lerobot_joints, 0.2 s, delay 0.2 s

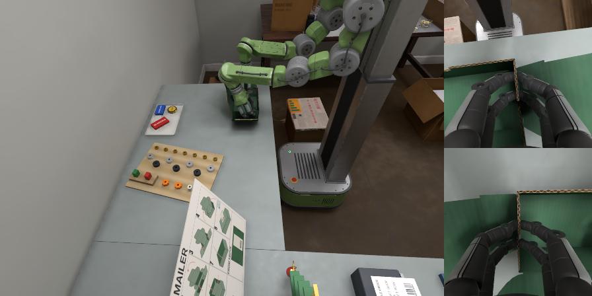R joints -14 -12 44 73 132 130 56, 461 -106 50, 1 0 -100, -1 100 0, 0, tips 18 -4 145, 18 9 144, -18 7 145, -18 -7 145. L joints -13 4 50 36 118 152 31, 436 105 46, -41 7 -91, 16 99 0, 0, tips 19 2 146, 18 -10 146, -18 -6 145, -18 6 146. Torso joints 724. Base. Camera 450 1085 852, 11 -67 -73, -99 -7 -8
{"right_j1.pos": -13.7, "right_j2.pos": -12.0, "right_j3.pos": 43.6, "right_j4.pos": 72.7, "right_j5.pos": 132.4, "right_j6.pos": 130.3, "right_j7.pos": 56.0, "right_grip.pos": 0, "right_thumb_x.pos": 18.5, "right_thumb_y.pos": -4.1, "right_thumb_z.pos": 145.2, "right_index_x.pos": 18.4, "right_index_y.pos": 9.1, "right_index_z.pos": 143.9, "right_middle_x.pos": -18.4, "right_middle_y.pos": 6.6, "right_middle_z.pos": 144.6, "right_ring_x.pos": -18.4, "right_ring_y.pos": -7.2, "right_ring_z.pos": 144.5, "left_j1.pos": -13.5, "left_j2.pos": 3.5, "left_j3.pos": 50.3, "left_j4.pos": 36.0, "left_j5.pos": 118.2, "left_j6.pos": 152.1, "left_j7.pos": 31.1, "left_grip.pos": 0, "left_thumb_x.pos": 18.5, "left_thumb_y.pos": 2.3, "left_thumb_z.pos": 145.7, "left_index_x.pos": 18.4, "left_index_y.pos": -10.1, "left_index_z.pos": 145.7, "left_middle_x.pos": -18.4, "left_middle_y.pos": -6.0, "left_middle_z.pos": 145.4, "left_ring_x.pos": -18.4, "left_ring_y.pos": 6.4, "left_ring_z.pos": 145.5, "t1.pos": 724.2, "forward.pos": 0.0, "left.pos": 0.0, "turn_left.pos": 0.0}

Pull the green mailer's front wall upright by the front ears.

{"right_j1.pos": -13.7, "right_j2.pos": -11.6, "right_j3.pos": 42.7, "right_j4.pos": 72.0, "right_j5.pos": 133.0, "right_j6.pos": 129.6, "right_j7.pos": 56.5, "right_grip.pos": 0, "right_thumb_x.pos": 18.5, "right_thumb_y.pos": 13.3, "right_thumb_z.pos": 135.0, "right_index_x.pos": 18.4, "right_index_y.pos": -5.8, "right_index_z.pos": 137.6, "right_middle_x.pos": -18.4, "right_middle_y.pos": -3.8, "right_middle_z.pos": 140.7, "right_ring_x.pos": -18.4, "right_ring_y.pos": 4.0, "right_ring_z.pos": 140.2, "left_j1.pos": -12.5, "left_j2.pos": -4.9, "left_j3.pos": 57.4, "left_j4.pos": 43.9, "left_j5.pos": 117.3, "left_j6.pos": 154.1, "left_j7.pos": 33.2, "left_grip.pos": 1, "left_thumb_x.pos": 18.5, "left_thumb_y.pos": 6.0, "left_thumb_z.pos": 145.4, "left_index_x.pos": 18.4, "left_index_y.pos": -12.6, "left_index_z.pos": 145.4, "left_middle_x.pos": -18.4, "left_middle_y.pos": -8.7, "left_middle_z.pos": 145.1, "left_ring_x.pos": -18.4, "left_ring_y.pos": 8.8, "left_ring_z.pos": 145.3, "t1.pos": 723.7, "forward.pos": 0.0, "left.pos": -0.1, "turn_left.pos": 0.0}
